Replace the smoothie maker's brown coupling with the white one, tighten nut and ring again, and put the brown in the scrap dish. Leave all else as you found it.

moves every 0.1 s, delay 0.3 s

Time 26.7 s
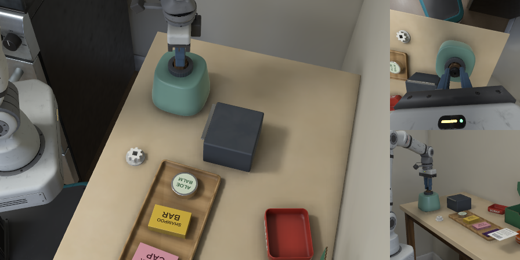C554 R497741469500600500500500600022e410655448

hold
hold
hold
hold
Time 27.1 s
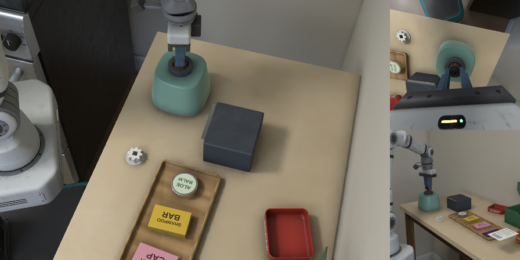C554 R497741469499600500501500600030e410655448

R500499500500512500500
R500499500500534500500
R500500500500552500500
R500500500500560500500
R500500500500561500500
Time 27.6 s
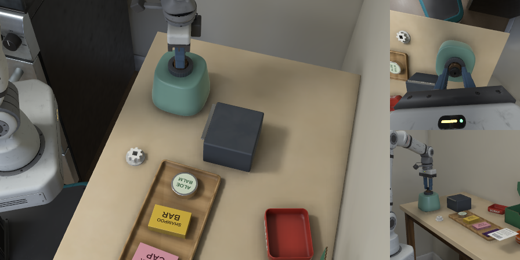C554 R497740469500600500512500599032e410655448

R500500500500560500500
R500500500500560500500
R500500500500560500500
R500499500500561500500
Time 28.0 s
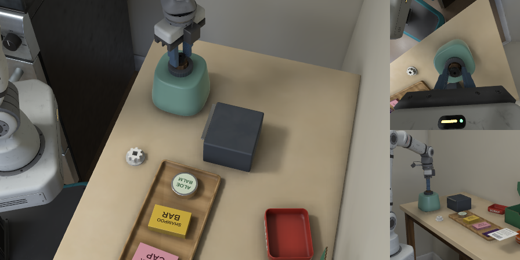C554 R497740469500600500581500559032e410655448

R500499500500560500500
R500500500500560500500
R500500500500560500500
R500500500500561500500
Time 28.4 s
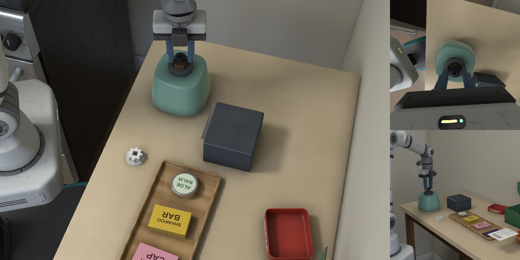C554 R497740469500600500598500480032e410655448

R500499500500561500500
R500500500500560500500
R500500500501560500500
R500500500501560500500
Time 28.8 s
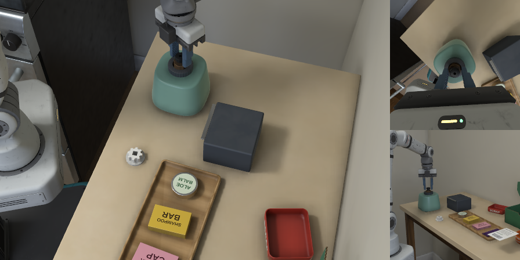C554 R497740469500600500551500414032e410655448

R500500500500561500500
R500500500500561500500
R500500500500560500500
R499499500501560500500
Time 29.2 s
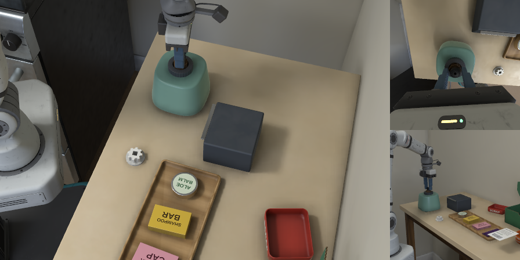C554 R497740469500600500470500405032e410655448

R500499500501560500500
R500500500500560500500
R500500500500560501500
R500500500500548500500
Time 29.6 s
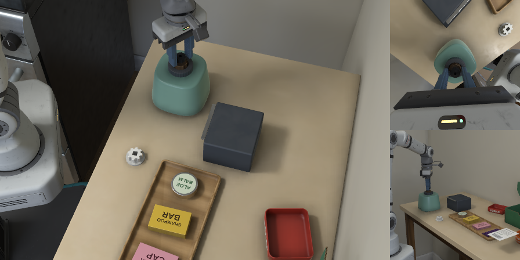C554 R497740469500600500409500459032e409655448

R500500500500526500500
R500500500500508500500
hold
hold
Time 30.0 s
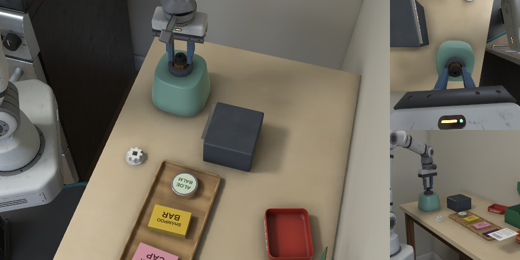C554 R497740468500600500404500529032e410655448

R499500500500500500468
hold
hold
hold
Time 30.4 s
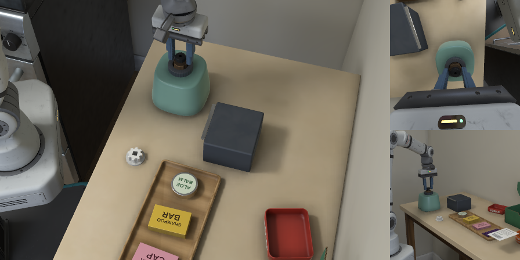C554 R497740469500600500405500532032e410655448

hold
hold
R500499500500496500500
R500499500500476500500
R500499500500455500500
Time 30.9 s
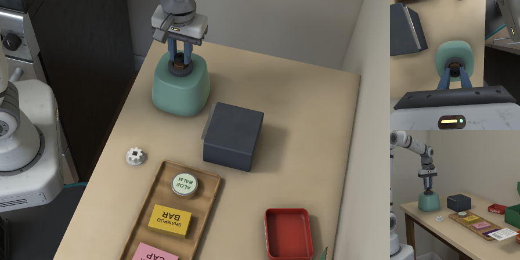C554 R497741469500600500405500532023e410655448

R500499500500443500500
R501499500500440500500
R501499500500439500500
R501499500500439499500
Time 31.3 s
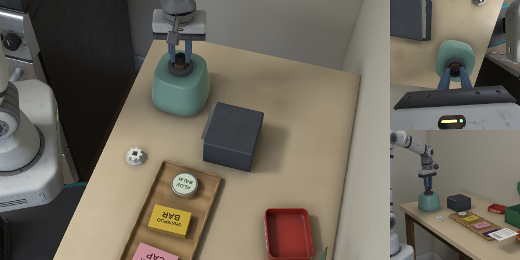C554 R497741469500600500402500482022e410655448

R501499500500440499500
R501499500500440500500
R501499500500440500500
R501499500500439499500
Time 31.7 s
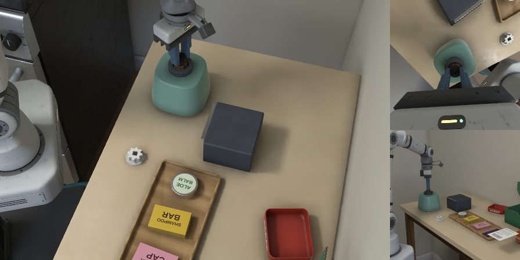C554 R496741469500600500448500415022e410655448

R501499500500439499500
R501499500500440500500
R501499500500440500500
R501499500500440500500
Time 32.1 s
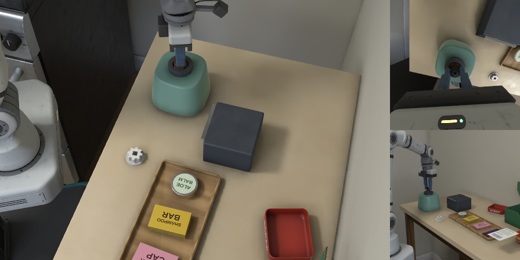C554 R496740468500600500529500404022e410655448

R501499501500439500500
R501499501501439500500
R501499501501440500500
R501499501500440500500
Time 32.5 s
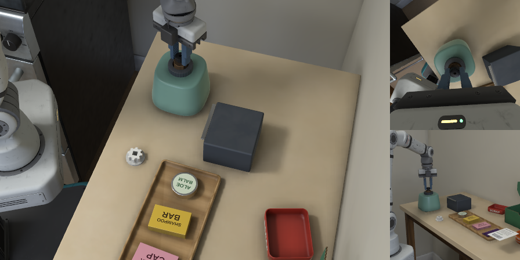C554 R497740468500600500590500457022e410655448

R501499501500440500500
R500499501500439500500
R500499501500439500500
R500499501500439500500
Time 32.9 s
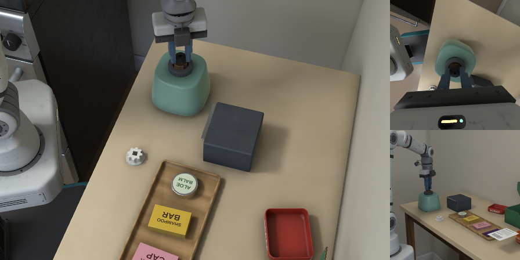C554 R497740468500600500592500538022e410655448

R500499500500440500500
R500499500500444500500
R500499500500463500500
R500499500500484500500
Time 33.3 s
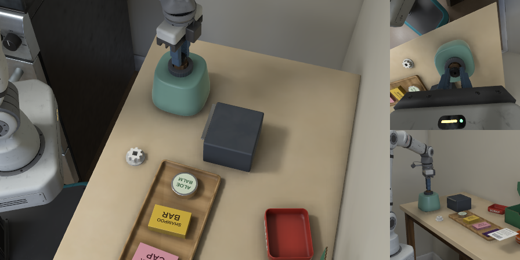C554 R497740468500600500533500594022e410655448

hold
hold
hold
hold
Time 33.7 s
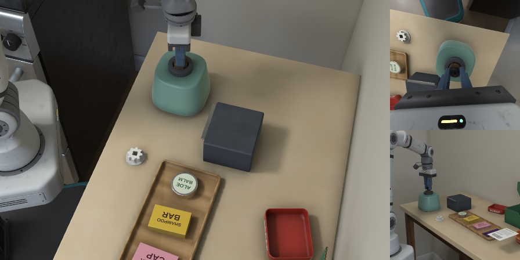C554 R497740469500600500501500600022e410655448

hold
hold
hold
R500499500500500500510
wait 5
R500500500500513500500
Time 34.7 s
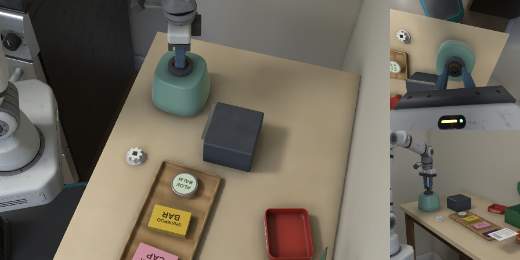C554 R497740469500600500501500600032e410655448

R500500500500535500500
R500500500500552500500
R500499500500559500500
R500499500500560500500
R500500500500561500500
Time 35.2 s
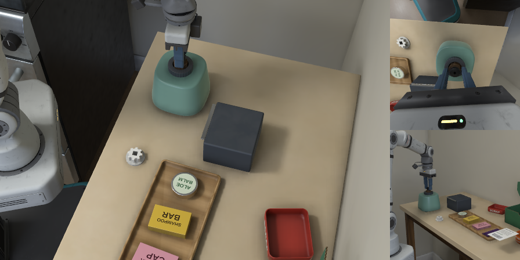C554 R497740469500600500530500595032e410655448

R500500500500561500500
R500500500500560500500
R500500500500560500500
R499500500500560500500
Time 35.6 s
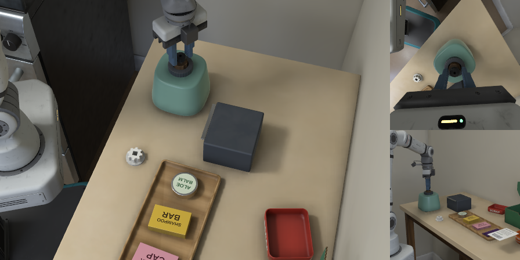C554 R497740469500600500591500541032e410655448

R500500500500561500500
R500499500500560500500
R500500500500560500500
R500500500501560500500
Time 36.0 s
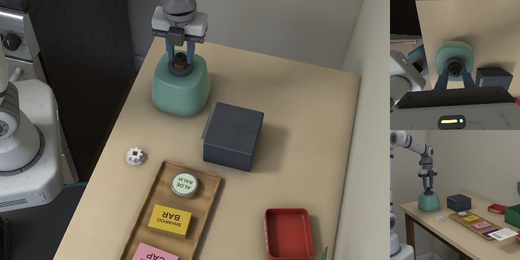C554 R497740469500600500592500460032e410655448

R500500500501561500500
R500499500500561500500
R500499500500560500500
R500500500500560500500
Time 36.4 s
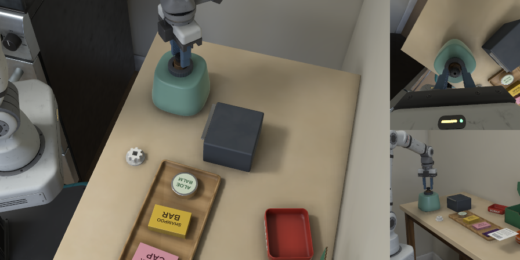C554 R497740469500600500532500405032e409655448

R500500499501560500500
R500500500500561501500
R500500500500561500500
R500500500500560500500
